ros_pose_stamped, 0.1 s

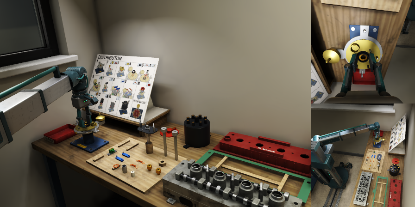R 382 -703 113, 0 0 -100, -9 100 0, 32. Base. Camera -609 -66 587, 62 -71 -34, -77 -63 -8
pose: {position: {x: 0.3824, y: -0.7034, z: 0.1130}, orientation: {x: -0.044, y: 0.999, z: -0.001, w: 0.000}}
gripper: {position: 0.0321}
base: {forward: 0.0000, left: 0.0000, turn_left: 0.000}

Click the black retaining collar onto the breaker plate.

pose: {position: {x: 0.3823, y: -0.7033, z: 0.1141}, orientation: {x: -0.044, y: 0.999, z: 0.001, w: -0.001}}
gripper: {position: 0.0447}
